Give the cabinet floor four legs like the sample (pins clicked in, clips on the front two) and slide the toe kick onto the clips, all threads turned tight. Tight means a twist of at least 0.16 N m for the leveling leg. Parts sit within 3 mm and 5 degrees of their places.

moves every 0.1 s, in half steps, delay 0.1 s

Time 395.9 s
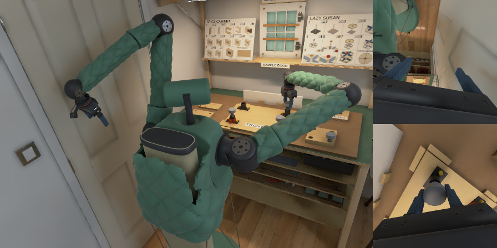C531 R642722633500600500524500403049e658646510 L367645523507594534420485558110e459555573

hold
R498496499500500500500
hold
hold
hold
hold
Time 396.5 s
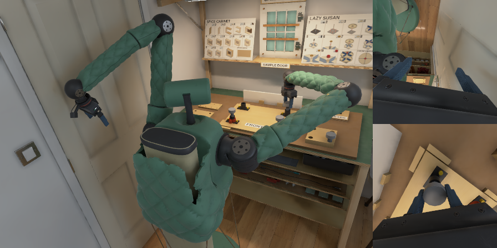C531 R642722633500600500523500403049e658646510 L368645523507594534420485559110e458555572

hold
hold
hold
R496496499500500500512
hold
hold
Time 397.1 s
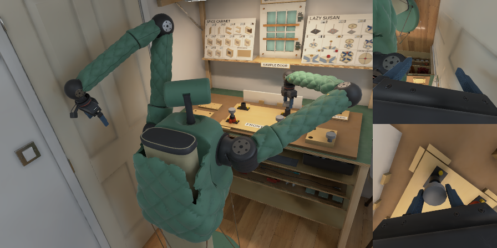C531 R642722633500600500523500403061e658646510 L368645523507594534420485558110e458555572

R498496499
R498492499
R500476500502502499500
R501456498502500499503
R506436479500492500500
R511432455500482500500
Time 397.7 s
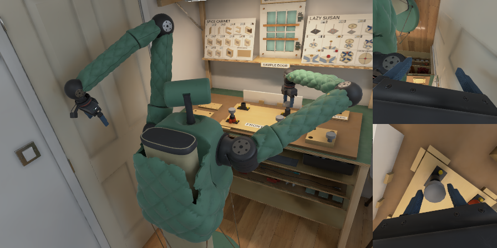C531 R642718633500600501523501403061e658644508 L368645523507594534420485559110e458555572

R521452425500474500500
R529482403500468500500e522510414
R534502391500464500500e523520403
R534504391500464500500e520526400
R534506391498464499500e517532399
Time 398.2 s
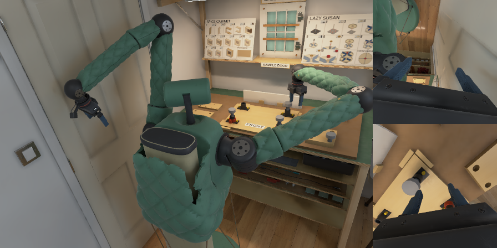C531 R648709614500600501545501411064e662644488 L368645523507594534420485558110e458555572

R532504394498466499500e512532402
R531504390500464500500e508534397
R531506390500464500500
R532506392498466501500
R532506394498466501500
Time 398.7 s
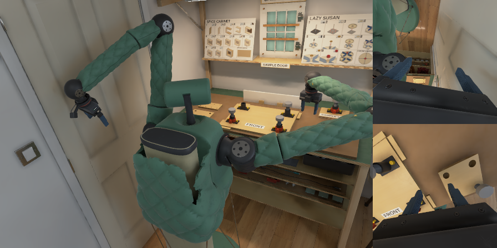C531 R657712585500600501571501430064e665653459 L367645523507594534420485558110e458555573

R532506394500466500500
R532506394499466498500
R531506396498466499500e482542407
R529510403498468501500
R522520422500474500500
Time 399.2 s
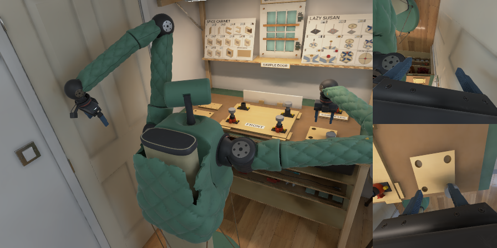C531 R666714558500600500589500454064e662665432 L368645523507594534420485558110e458555573

R515530445500482500500
R507530469498490501500
R502522487
R499512496
R498502499499500498500
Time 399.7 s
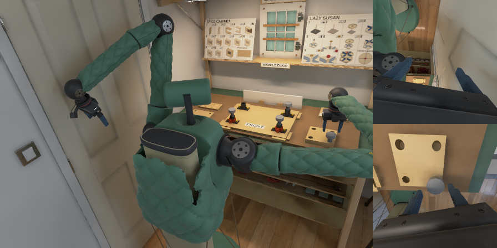C531 R670721545500600500595500468064e658673420 L368645523507594534420485558110e458555573

hold
hold
hold
hold
hold
hold
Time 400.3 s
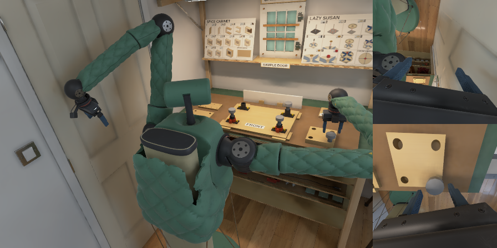C531 R670722545500600500595500468064e658673420 L368645523507594534420485559110e458555573

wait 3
R498514501
R498532501
R498540501
R498534501
R498526499
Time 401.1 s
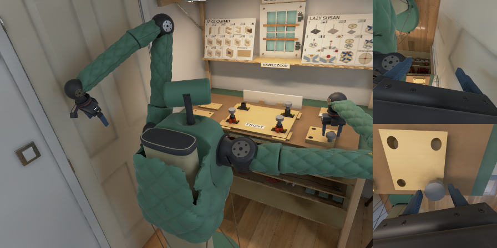C531 R671729545500600500595500468064e658674420 L368645523507594534420485558110e458555573

R498516499
R498506499
hold
hold
R498496501500500500460
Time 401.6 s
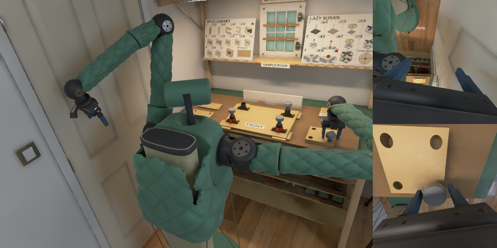C531 R671732545500600500595500468064e658675420 L367645523507594534420485558110e458555573

R498496501500500500460
R496496499500500500460
R496496499500500500490
R498496499502500499490
R498496501502500499490
R498496499500500500500
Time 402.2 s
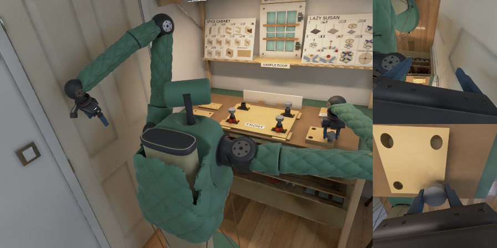C531 R671732545500600500595500468049e658675420 L368645523507594534420485558110e458555573

hold
hold
hold
hold
R498478501
R498460501
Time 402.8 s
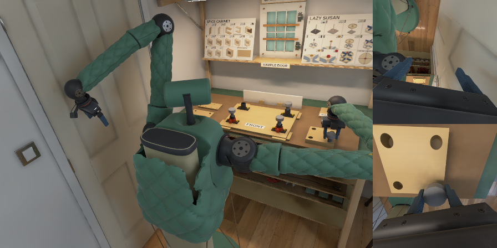C531 R671732545500600500595500468049e658675420 L368645523507594534420485558110e458555573

R496448499
R496444499500498500500e501486502
R498424499500488500500e500478508
R496408501500476500500
R490394509500468500500
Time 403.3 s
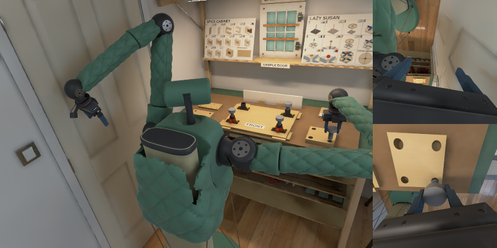C531 R671717545500600500596500473049e658671421 L368645523507594534420485558110e458556573

R481396520500466500500
R462418547499464498500
R444452571499464498500
R433478589498464501500e519444588
R431492590500464500500e514448588
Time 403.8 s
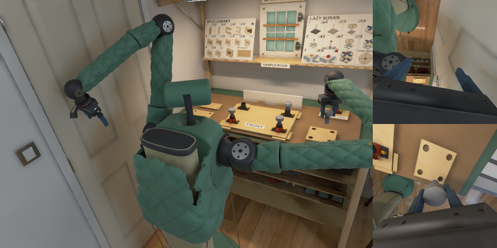C531 R662698557501600500600499504049e662660435 L367645523507594534420485558110e458556573

R430496593502464499500e512450593
R431498590502464499500
R429496591501464502500
R429498591501464502500
R431496590500466500500e500468602
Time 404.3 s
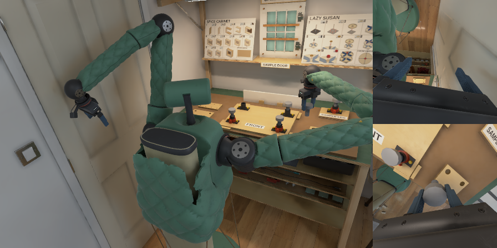C531 R645698581500600500593500536049e664650459 L368645523507594534420485559110e458555573

R430496593502464499500e495466606
R429496591502464499500e490470605
R431496590502464499500e489478606
R431496590500464500500e485482609
R431494590500466500500e481484610
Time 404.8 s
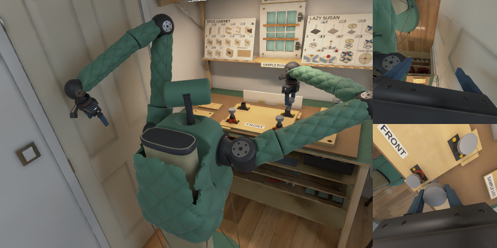C531 R629698603500600500579500562049e662643481 L367645523507594534420485558110e458555573

R431496590500466500500e477488610
R429496591502464499500e473492609
R429496591502464499500e470496606
R429496591502464499500e464498609
R429496591500464500500e460500608
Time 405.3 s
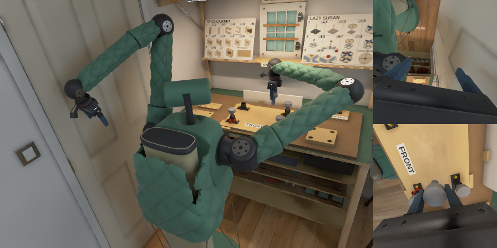C531 R612698626500600500555500583049e656639508 L368645523507594534420485559110e458555573

R429498591500464500500e456504610
R431496590502466499500e453504604
R430496593502464499500e449510606
R430496593502464499500e444514605
R430496593500464500500e439514602
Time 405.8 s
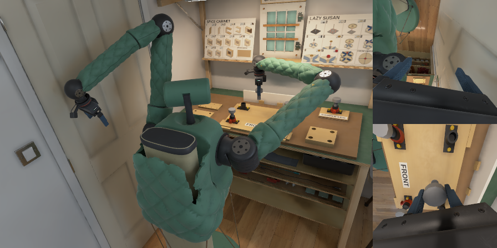C531 R595698650500600500526500597049e645639535 L367645523507594534420485559110e458555572

R433498589500464500500e436514597
R435504587502464499500
R444526571502466499500
R458552555502468499500
R480564529500474500500
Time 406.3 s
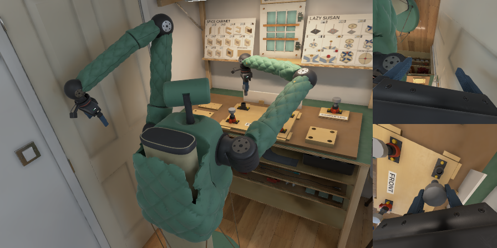C531 R577702675500600500491500600049e628645561 L367646523508594534420485559110e458555572

R492562509500482500500
R501544498502490501500
R500530494
R501510496
hold
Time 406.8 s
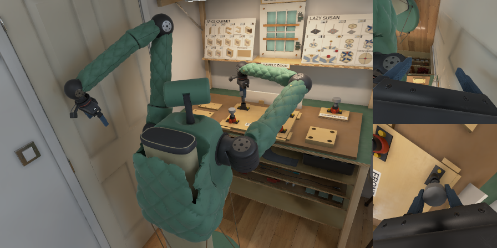C531 R575714678500600500479500598049e628651563 L367645523507594534420485559110e458555572

hold
hold
hold
hold
hold
R501496496
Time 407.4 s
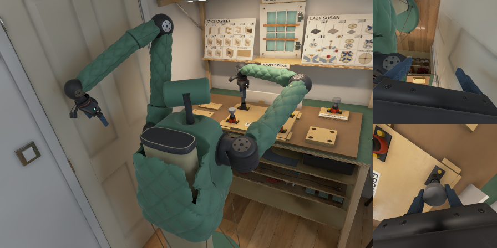C531 R575715678500600500479500598049e628651563 L367645523508594534420485559110e458555572

R503496495
hold
hold
hold
R501504496
R501512496
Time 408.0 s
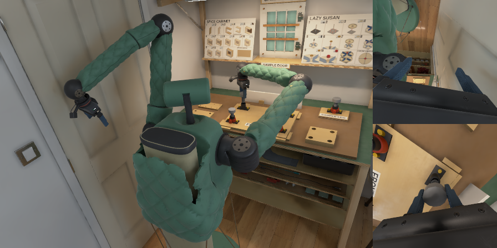C531 R575715678500600500479500598049e628651563 L367645523508594534420485559110e458555572

R501516498e496510507
R501514498
R499510498
R499508498
hold
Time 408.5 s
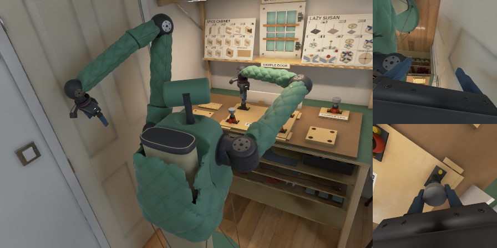C531 R575719677500600500479500598049e628652563 L367645523508594534420485559110e458555572

R501498498
hold
hold
R499500496500516500500
R499502496500536500500
R499502496500566500500
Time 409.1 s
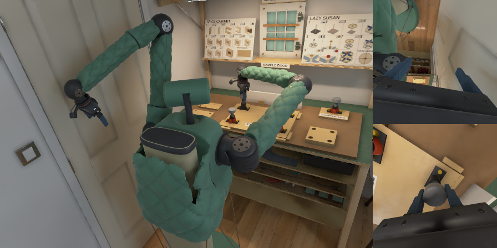C531 R575719677500600500491500600049e628652563 L367645523508594534420485558110e458555572

R501502498501590502500
R501502498501602502500e491488505
R501502498500608500500
R499502496500610500500
R499502496500608500500e487484506
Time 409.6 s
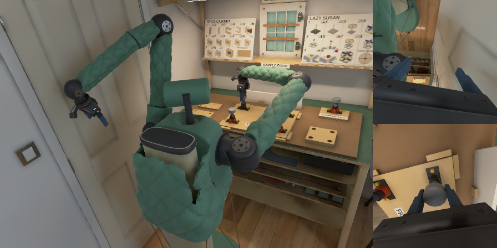C531 R575720678500600500563500578049e627648563 L367646523508594534420485558110e458555572

R499502496500608500500
R501502496500608500500
R501502496501608502500
R501502496501608502500e485480507
R499502498500608500500
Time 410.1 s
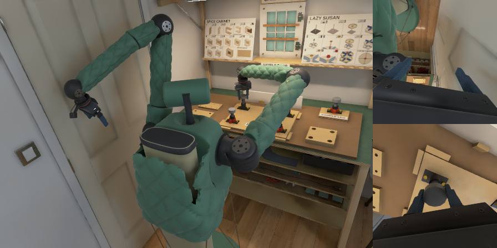C531 R575720677500600500599500485049e624641563 L367646523508594534420485558110e458555572

R499502498501610502500
R499502496501606502500
R501502496500608500500
R501502496500608500500e478476509
R501502496501608502500
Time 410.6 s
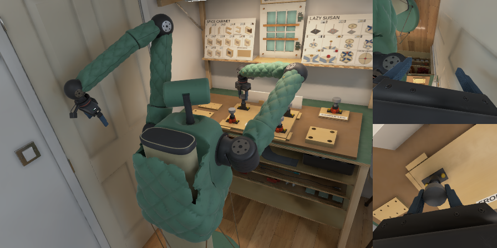C531 R575720677500600500552500415049e621635563 L367646523508594534420485558110e458555572

R499502496500606500500
R499502498500606500500
R499502498500606500500e471474509
R501502496502606499500
R501502496502606499500
